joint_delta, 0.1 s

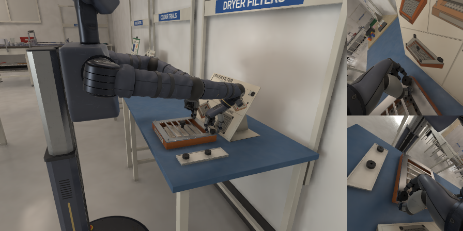R joints 78 -3 -92 21 112 -107 -137, 570 -59 918, -1 1 -100, -96 29 1, 22, tips 15 21 124, 15 73 126, 6 43 74, -10 41 66, -21 39 60. L joints 82 22 -100 83 60 -104 140, 573 170 918, 0 0 -100, -22 -98 0, 22, tips 14 -21 125, 15 -73 126, 6 -43 74, -10 -40 66, -22 -39 60. Torso joints 741. Base. Camera 35 -962 1388, 32 88 -36, 94 -34 0

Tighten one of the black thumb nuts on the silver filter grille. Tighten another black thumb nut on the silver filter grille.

R501493497489497498495501t500500500i500500500m500500500l499500499 L500500500499500501500501t500500500i500500500m500500500r500500500l500500500 B500500500
